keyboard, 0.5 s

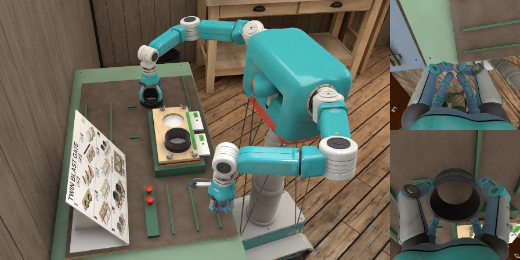R -183 1037 1406, 0 100 0, 77 0 -64, 91, tips 0 -53 123, 53 0 123, 0 52 123, -52 0 123. L 98 946 705, -1 100 -1, -72 0 69, 12, tips 0 13 123, 13 0 123, 0 -13 123, -13 0 123. Base. Camera 1135, 1 67 75, 100 -2 0

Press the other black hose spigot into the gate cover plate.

R> d69 r65 s44 q11 x15
